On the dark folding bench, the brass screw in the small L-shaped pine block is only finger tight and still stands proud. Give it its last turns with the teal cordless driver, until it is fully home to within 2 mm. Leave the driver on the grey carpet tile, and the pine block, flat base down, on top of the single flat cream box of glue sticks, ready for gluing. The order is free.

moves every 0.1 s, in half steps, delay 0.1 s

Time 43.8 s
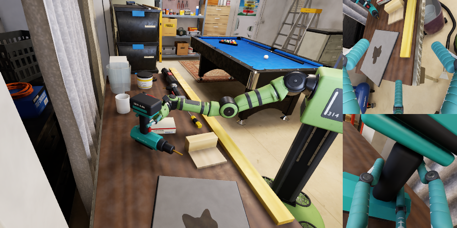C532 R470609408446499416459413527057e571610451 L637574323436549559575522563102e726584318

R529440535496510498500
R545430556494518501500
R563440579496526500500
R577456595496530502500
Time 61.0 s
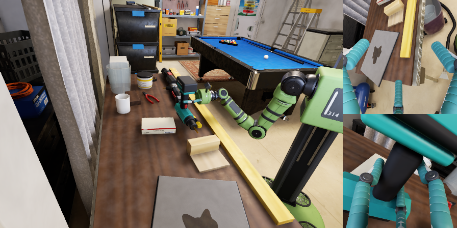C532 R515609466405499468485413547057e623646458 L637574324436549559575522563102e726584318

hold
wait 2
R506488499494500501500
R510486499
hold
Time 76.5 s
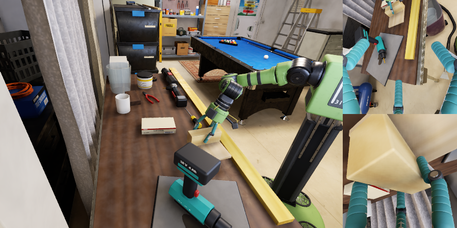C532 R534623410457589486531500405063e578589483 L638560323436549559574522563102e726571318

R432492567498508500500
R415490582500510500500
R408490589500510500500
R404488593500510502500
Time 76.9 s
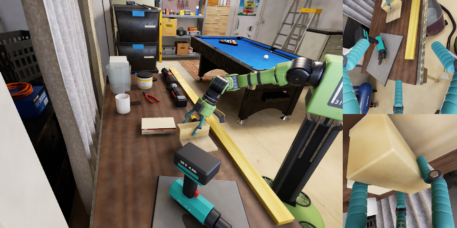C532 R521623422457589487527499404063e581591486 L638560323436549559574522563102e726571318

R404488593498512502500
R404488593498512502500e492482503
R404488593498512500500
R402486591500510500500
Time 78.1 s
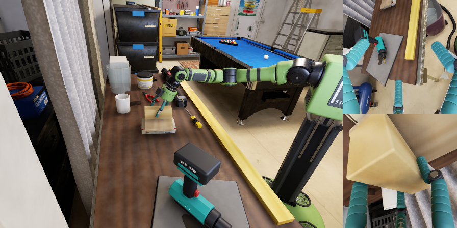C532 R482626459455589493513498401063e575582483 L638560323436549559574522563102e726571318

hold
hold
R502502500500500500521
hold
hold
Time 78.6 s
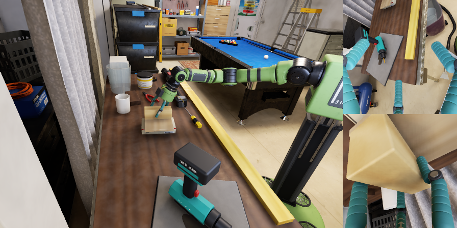C532 R482626459455589493513499401065e575582483 L638560323436549559574522563102e726571318

hold
R500502500
R502494500
R504480500
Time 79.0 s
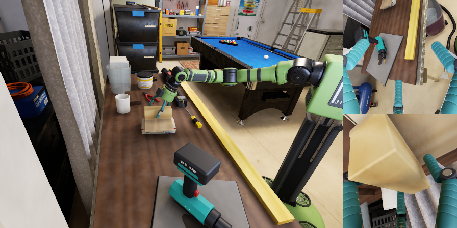C532 R482626459455589493513499401085e575582483 L638560323436549559574522563102e726571318

R508456501
R512434503
R516410503
R520396502
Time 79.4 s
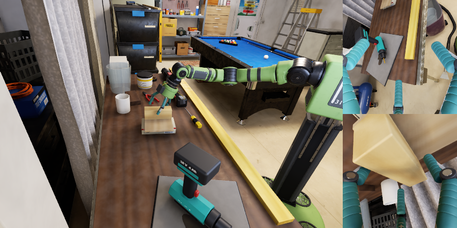C532 R483620459455589493513498401085e575581484 L638560323436549559574522563102e726571318

R524388504
R524392504
R518412502
R512438501
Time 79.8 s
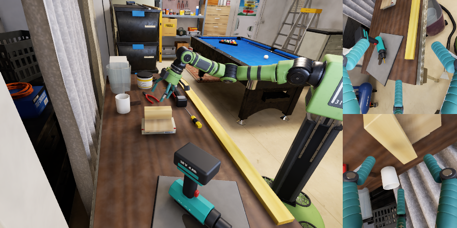C532 R487601460455589492513498401085e574577485 L638560323436549559574522563102e726571318

R506466501
hold
hold
hold
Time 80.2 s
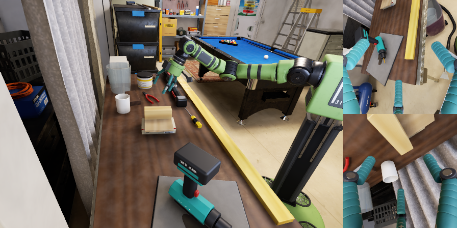C532 R489593460455589493513498401085e573574484 L638560323436549559574522563102e726571318

hold
hold
hold
hold
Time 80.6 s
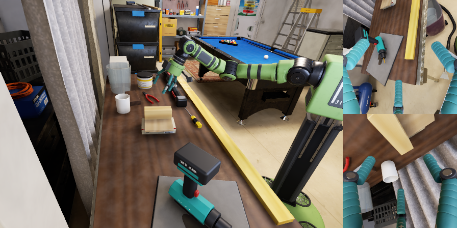C532 R489593460455589493513498401085e573574484 L638560323436549559574522563102e726571318

hold
hold
hold
hold
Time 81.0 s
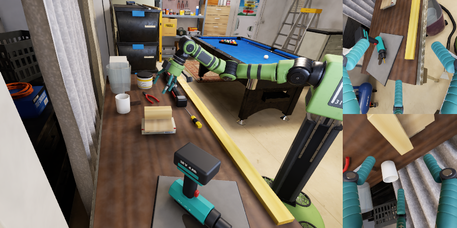C532 R489593460455589493513498401085e573574484 L638560323436549559574522563102e726571318

done
